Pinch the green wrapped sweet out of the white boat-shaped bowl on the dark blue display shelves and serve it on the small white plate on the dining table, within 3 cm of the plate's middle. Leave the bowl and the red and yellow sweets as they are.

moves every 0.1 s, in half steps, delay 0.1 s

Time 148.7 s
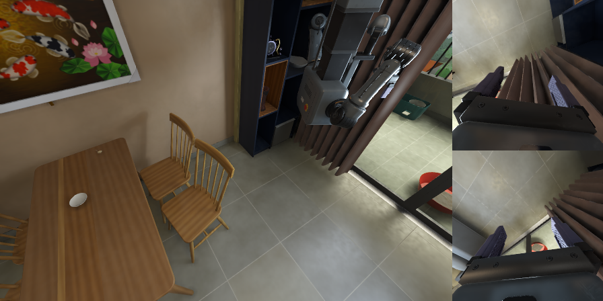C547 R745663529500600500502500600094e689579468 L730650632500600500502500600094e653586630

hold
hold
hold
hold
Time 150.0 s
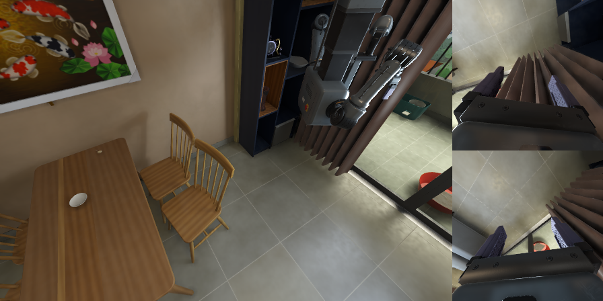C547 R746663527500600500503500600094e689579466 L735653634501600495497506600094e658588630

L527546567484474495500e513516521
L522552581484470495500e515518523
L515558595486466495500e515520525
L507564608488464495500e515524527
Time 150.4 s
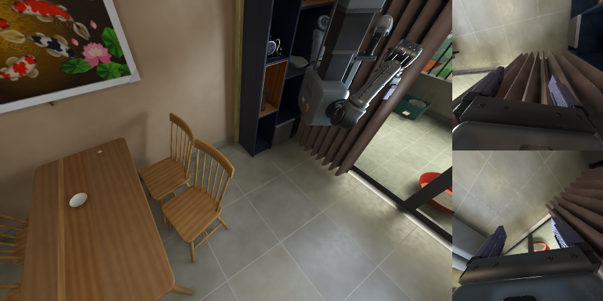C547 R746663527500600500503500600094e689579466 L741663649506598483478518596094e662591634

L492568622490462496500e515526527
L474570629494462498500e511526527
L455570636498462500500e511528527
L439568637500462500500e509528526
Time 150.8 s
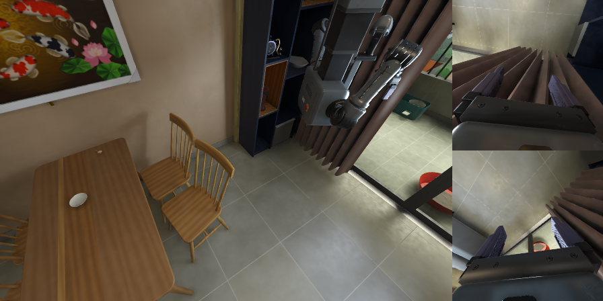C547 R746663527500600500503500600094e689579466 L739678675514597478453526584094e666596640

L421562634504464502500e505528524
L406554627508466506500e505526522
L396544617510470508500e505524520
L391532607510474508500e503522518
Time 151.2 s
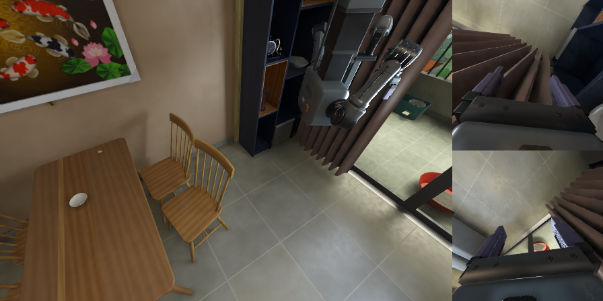C547 R746663527500600500503500600094e689579466 L722692705516597484431523569094e668603645

L389522593509478510500e503522516
L394512579511482513500e503520514
L403506563509486512500e501518512
L415500550509490512500e501514510
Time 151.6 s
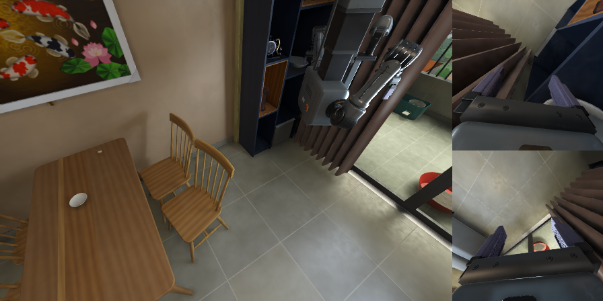C547 R746663527500600500503500600094e689579466 L698697726510599493419512557094e669608649

L428496538507492512500e502510506
L442494529505494510500e502508506
L459494520504496506500e502506504
L475498511504498504500
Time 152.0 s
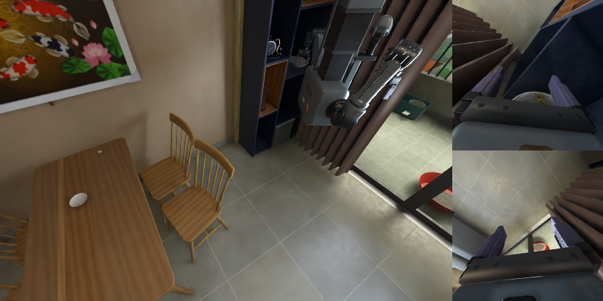C547 R746663527500600500503500600094e689579466 L682696735502600499415502552094e669611651

L490500503502498502500
hold
hold
B500502500
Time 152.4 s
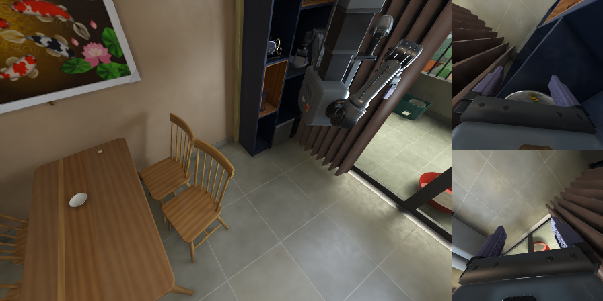C547 R746663527500600500503500600094e689579466 L679696736500600500414500551094e669611651

B501511500
B502524500
B503538500
B505548500
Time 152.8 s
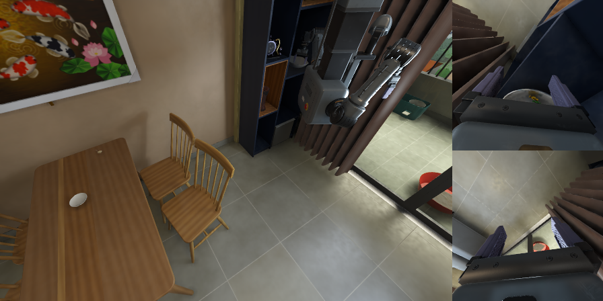C547 R746663531500600500504500600094e690579471 L679697741500600500414500551094e670611656

B505555500
B505559500
B506558500
B506553500
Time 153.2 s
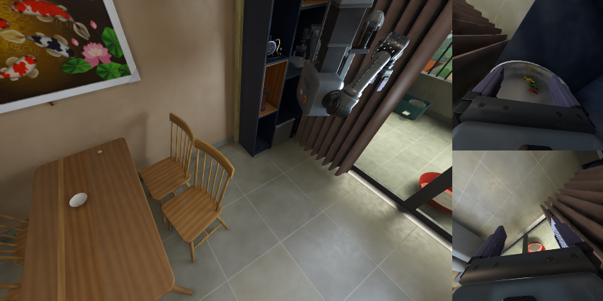C547 R749663555500600500503500600094e693579495 L682696765500600500414500551094e673611680

B504545500
B503535500
B502522500
B501509500
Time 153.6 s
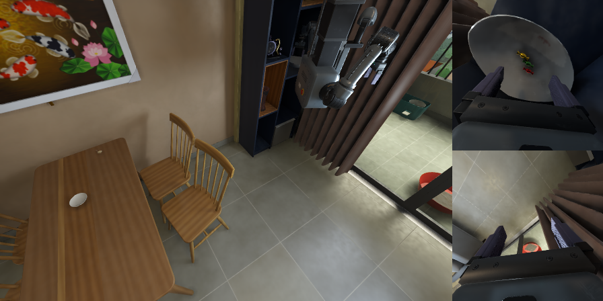C547 R752663577500600500503500600094e695579515 L685696786500600500414500551094e676611701

hold
hold
hold
hold
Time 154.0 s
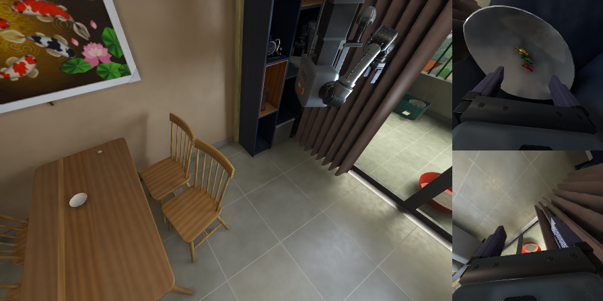C547 R752663578500600500504500600094e696579518 L685696788500600500414500551094e676611703

hold
hold
L500516500500498500460
L502534498500496500460
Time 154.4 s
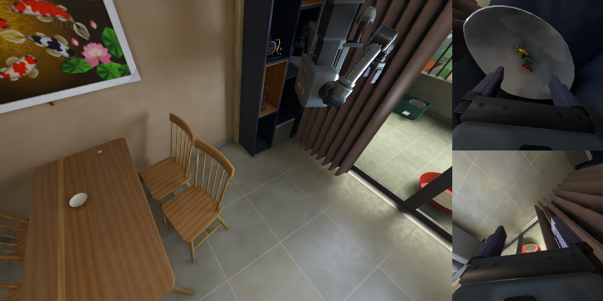C547 R752663578500600500503500600094e696579517 L685696788500600500414500551094e676611703

L502558496500494500460e493518512
L502570496500492500500e489526517
L502560496500492500462e491526516
L502540498500494500500e494518510
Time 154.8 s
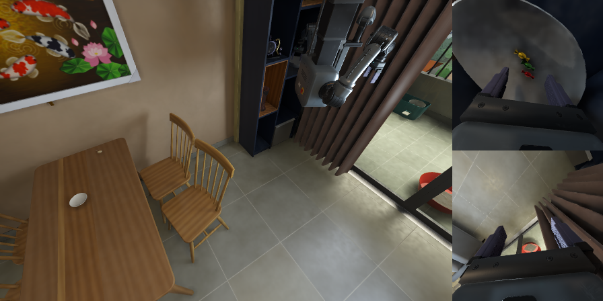C547 R752663579500600500503500600094e696579518 L686709787500600500411500546069e675615706

L500520498e496510506
L500506500
hold
hold
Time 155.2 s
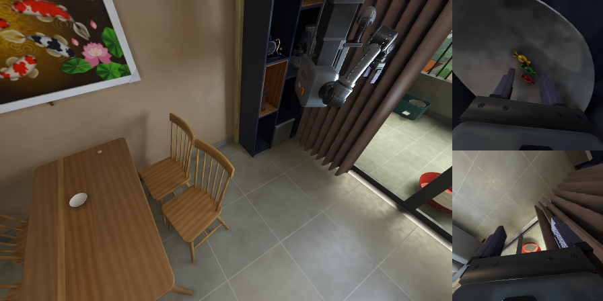C547 R752663579500600500503500600094e696579518 L686713787500600500410500544052e674618707

L500510502
L498524506
L498532506500502502500
L500534504
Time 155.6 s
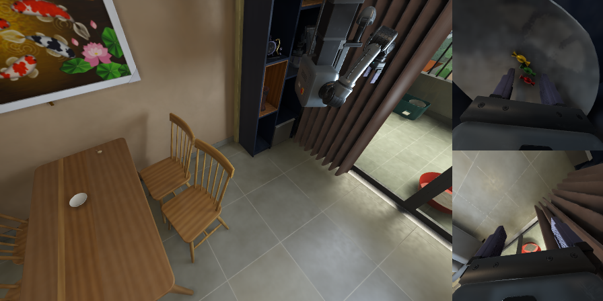C547 R752663579500600500503500600094e696579518 L686717788500600500410500545052e674620708

L500528502
L498518500502500500497
L500512500
L500510500
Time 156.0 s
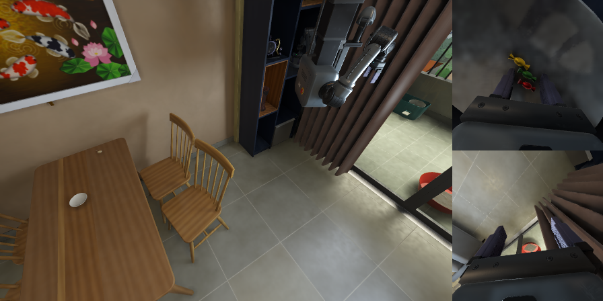C547 R752663579500600500503500600094e696579518 L685722788499600500411499545052e674623710

L500508500
hold
L500500500500500500497
hold
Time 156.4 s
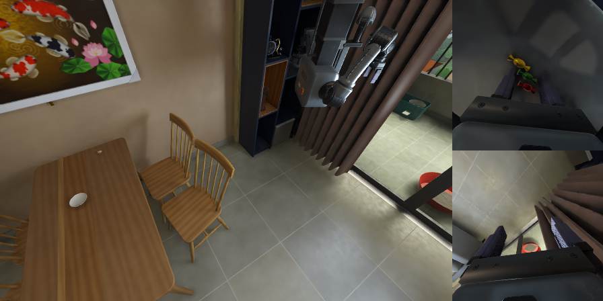C547 R752663579500600500503500600094e696579518 L686724788499600500411499545046e674624710

L500500500500500500497
hold
L500500500500500500497
hold
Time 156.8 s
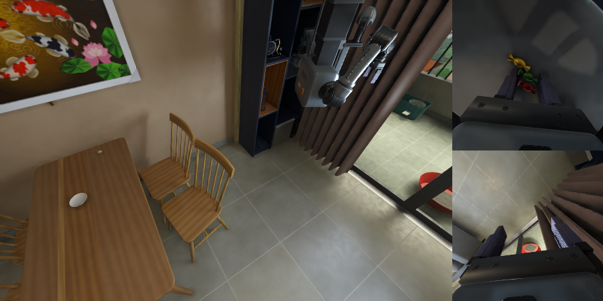C547 R752663579500600500503500600094e696579518 L686724788499600500411499545042e674624710

L500500500500500500497
L500498500
L500488500
L500474500
L500454502
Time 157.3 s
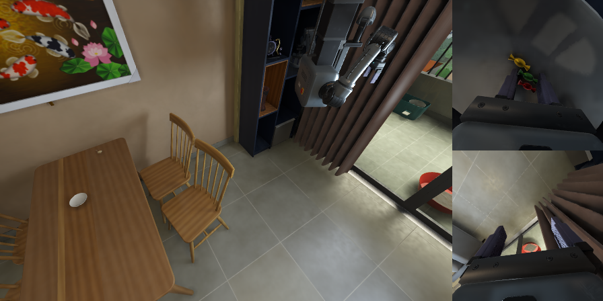C547 R752663578500600500503500600094e696579518 L686722788500600500411499545041e674623710

L500436500
L500416500
L500410500
L500424500
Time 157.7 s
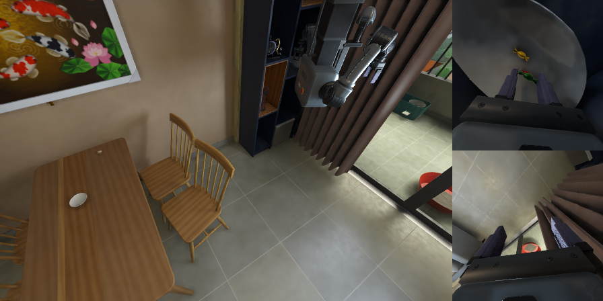C547 R752663579500600500503500600094e696579518 L686706788500600501411499545041e674616706

L500450500
L500476500
hold
hold
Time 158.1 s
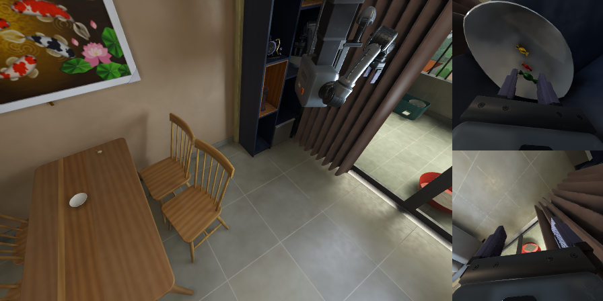C547 R752663579500600500503500600094e696579518 L686696788500600500411499545041e674612704

hold
L500500500 B500497500
B499491500
B499483500
B498474500
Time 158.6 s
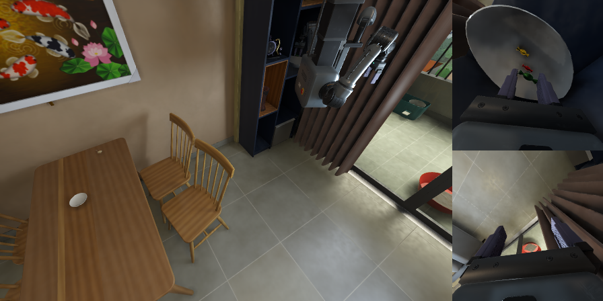C547 R752663576500600500503500600094e695579516 L685696786499600500411499545041e674612702

B498465500
B497457500
B497451500
B496446500
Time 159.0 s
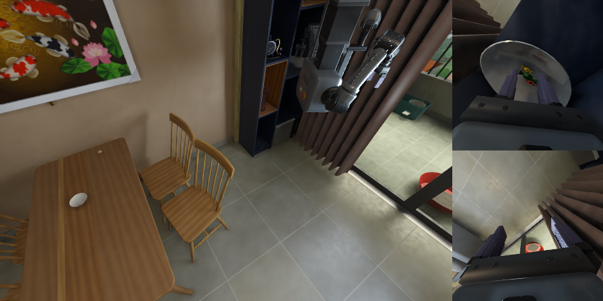C547 R751663559500600500503500600094e694579501 L684696769499600500411499545041e672612687

B496441500
B496437500
B496434500
B495432501
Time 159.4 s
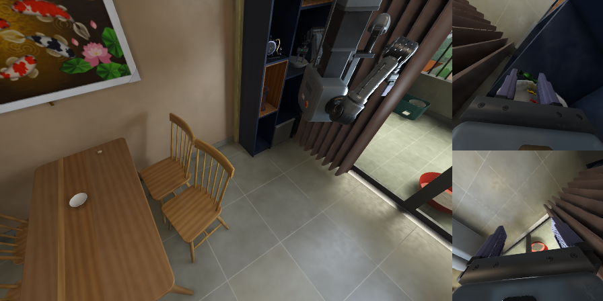C547 R748663532500600500503500600094e691579475 L681696742499600500411499545041e670612661

B495432501
B495434500
B496437500
B496440500
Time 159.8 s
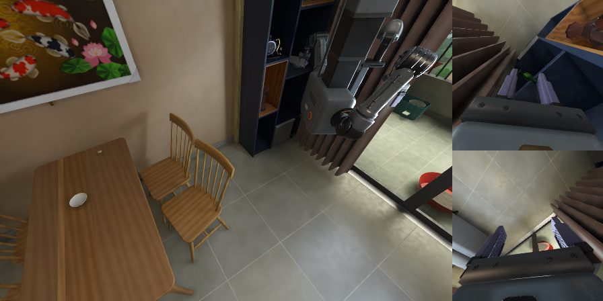C547 R745663502500600500503500600094e688579445 L677697712499600500411499545041e666612631

B496444500
B496449500
B497456500
B498463500
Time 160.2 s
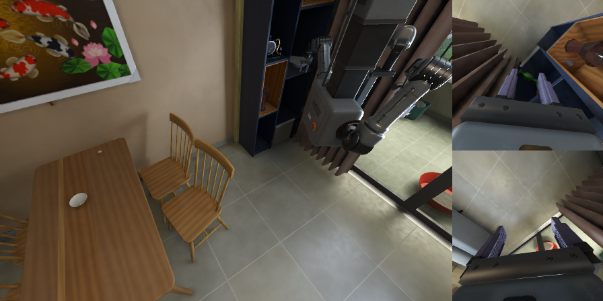C547 R742663478500600500503500600094e686579420 L675697687499600500411499545041e664612606

B498471500
B498480500
B499489500
B499496501
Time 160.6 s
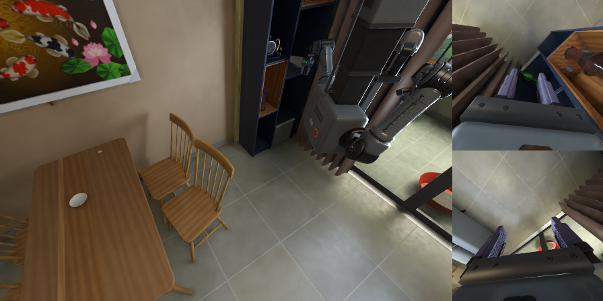C547 R741663466500600500503500600094e684579406 L674697676499600500411499545041e662612592

B495497503
B487493507
B479487511
B473481514
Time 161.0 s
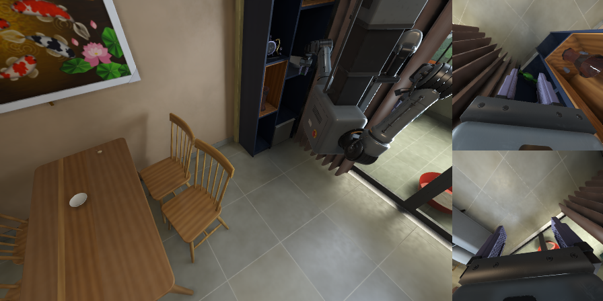C547 R737663466500600500502500600094e682579404 L667696674500600500410499544041e658612590

B466477517
B460473521
B456470524
B452467526
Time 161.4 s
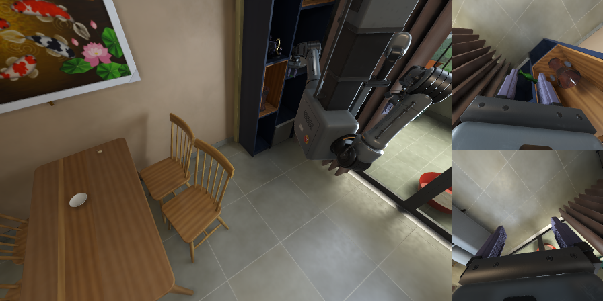C547 R720663461500600500496500600094e670579397 L638696665499600500408499538041e636612581

B448465528
B446463529
B444462529
B444462530
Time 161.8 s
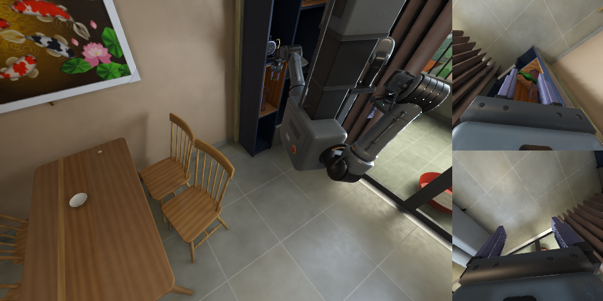C547 R696663452500600500487500599094e652579384 L596696648499600500405499530041e603612565

B445462530
B447464529
B449466527
B452468525
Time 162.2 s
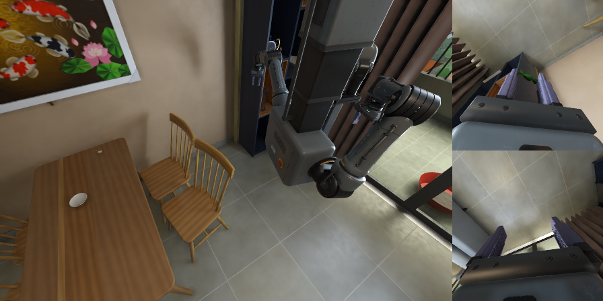C547 R671663440500600500478500598094e634579369 L554697626499600500402499521041e568612544

B456470523
B462474521
B467478518
B473483514
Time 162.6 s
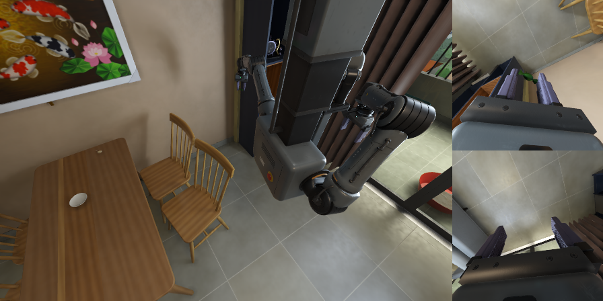C547 R653663430500600500471500596094e620579355 L523697607499600500401499514041e542612525

B480487510
B488492506
B495497503
B497502504
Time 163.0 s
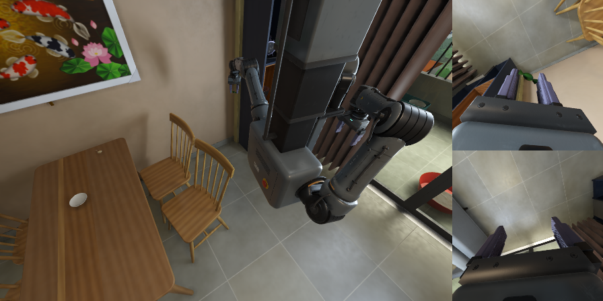C547 R646663425500600500469500595094e614579348 L511697599499600500401499512041e530612516

B493506510
B487511518
B480515527
B474519534
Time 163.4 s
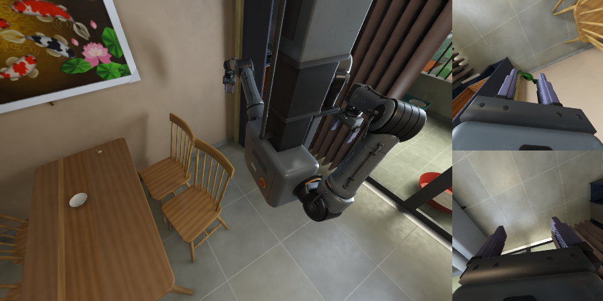C547 R640663431500600500465500594094e612579352 L498697599499600500400499507041e522612516

B469523541
B464526547
B459529553
B455532558
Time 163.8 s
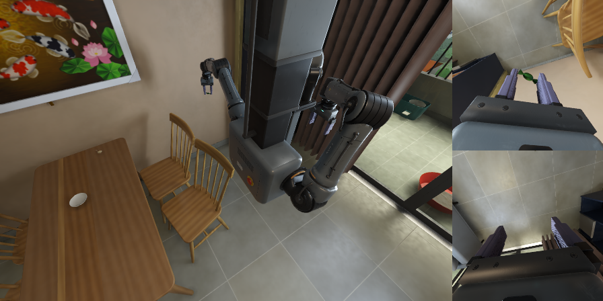C547 R616663447500600500453500588094e599579363 L452696594499600500400499494041e490612516

B452535563
B449536566
B447537569
B445539571
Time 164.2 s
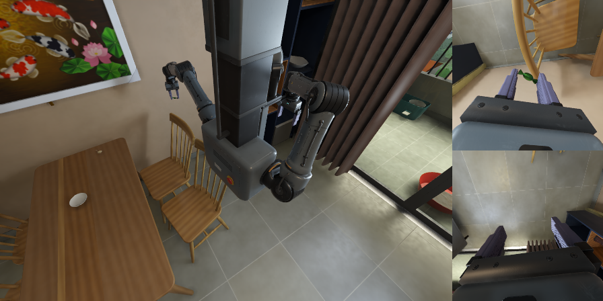C547 R576663464500600500436500577094e577579379 L386696576499600500403499474041e440612507

B444540573
B443540574
B443539574
B444538572
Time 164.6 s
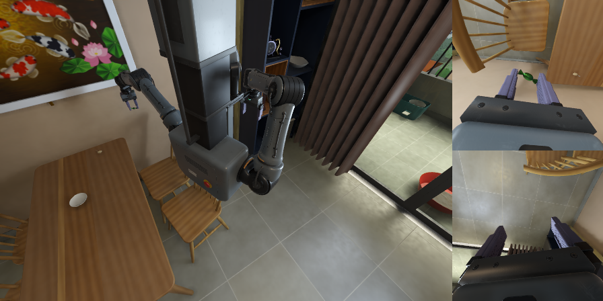C547 R527663474500600500420500560094e548579391 L317696539500600500412500453041e386612485

B446538570
B448537567
B451535563
B455532559
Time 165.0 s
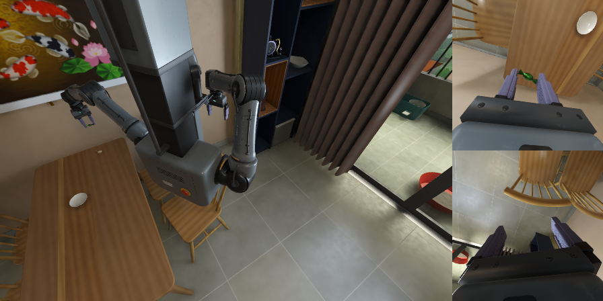C547 R480663472500600500409500542094e518579396 L260696491499600500424500435041e339612452

B459529554
B464526549
B469523542
B474520535
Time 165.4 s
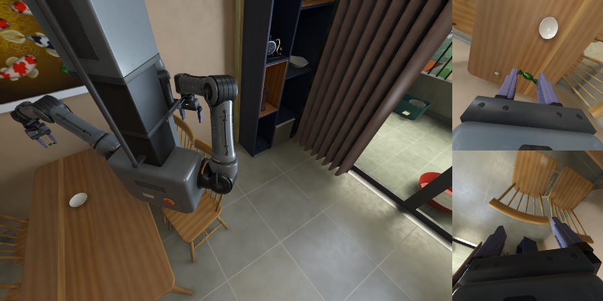C547 R446663464500600500404500526094e494579395 L226696447500600500436499424041e309612420

B479516528
B485512520
B491508512
hold
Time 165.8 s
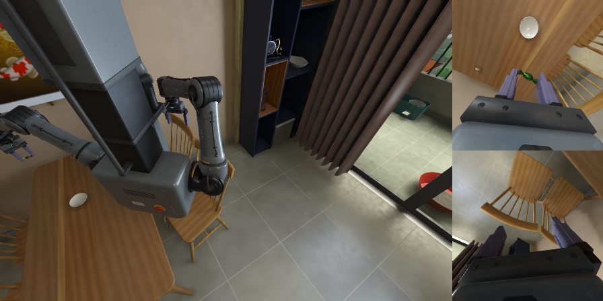C547 R430663458500600500402500519094e482579393 L212696424500600500442499419041e295612401

hold
hold
hold
hold
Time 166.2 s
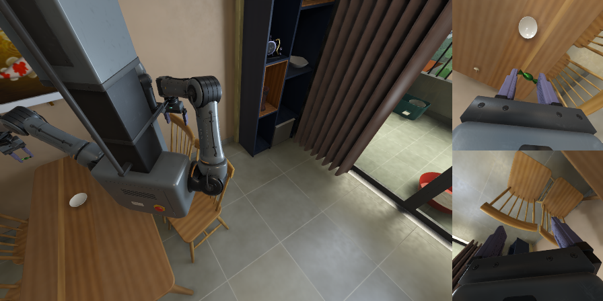C547 R429663458500600500402500518094e481579393 L212697423500600500442499419041e294612399

hold
hold
L504516498
L510534495
L518560491
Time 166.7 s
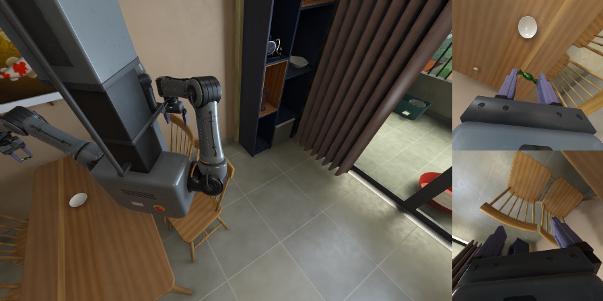C547 R429663458500600500402500518094e481579393 L212698423499600500442499419041e294612399

L523578487
L527590485
L529594485
L527594485e484526495
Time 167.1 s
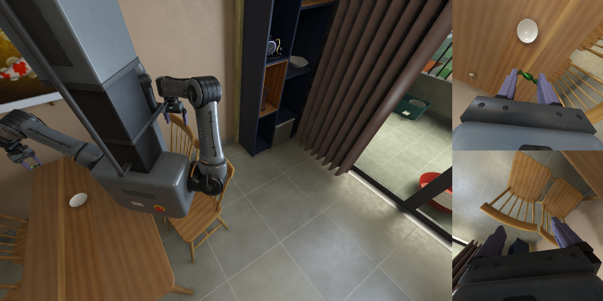C547 R429663458500600500402500518094e481579393 L217714420500600499442499418041e291614396

L527594485e484530497
L527592485e482534495
L529594485e480538497
L527594485e482542499
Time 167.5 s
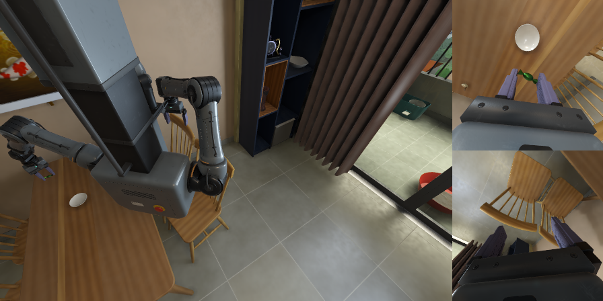C547 R429663458500600500402500518094e481579393 L223735417500600500442499419041e288621395

L527594487e482548499
L527594487e482552501
L525594487e484556503
L523594487
